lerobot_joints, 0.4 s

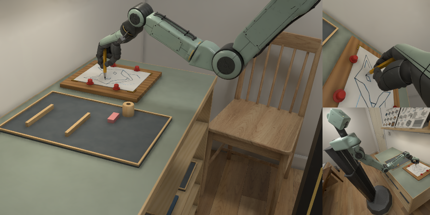R joints -28 27 86 -11 -74 3, 692 295 85, 9 -12 -99, 93 38 4, 0, tips 28 76 133, 27 100 151, 8 53 90, -13 48 79. Torso joints 625. Camera -499 964 616, 70 -54 -46, -59 -81 6
{"j1.pos": -28.1, "j2.pos": 26.9, "j3.pos": 85.6, "j4.pos": -10.9, "j5.pos": -73.7, "j6.pos": 2.8, "grip.pos": 0, "thumb_x.pos": 28.0, "thumb_y.pos": 75.6, "thumb_z.pos": 132.5, "index_x.pos": 27.4, "index_y.pos": 99.7, "index_z.pos": 151.1, "middle_x.pos": 8.2, "middle_y.pos": 52.7, "middle_z.pos": 89.6, "ring_x.pos": -13.4, "ring_y.pos": 48.4, "ring_z.pos": 79.4, "t1.pos": 624.8}

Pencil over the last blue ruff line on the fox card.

{"j1.pos": -27.6, "j2.pos": 20.7, "j3.pos": 96.3, "j4.pos": -10.3, "j5.pos": -78.0, "j6.pos": 1.5, "grip.pos": 0, "thumb_x.pos": 30.0, "thumb_y.pos": 94.5, "thumb_z.pos": 115.1, "index_x.pos": 26.8, "index_y.pos": 77.8, "index_z.pos": 148.9, "middle_x.pos": 8.0, "middle_y.pos": 52.6, "middle_z.pos": 88.9, "ring_x.pos": -13.4, "ring_y.pos": 48.0, "ring_z.pos": 79.2, "t1.pos": 624.8}
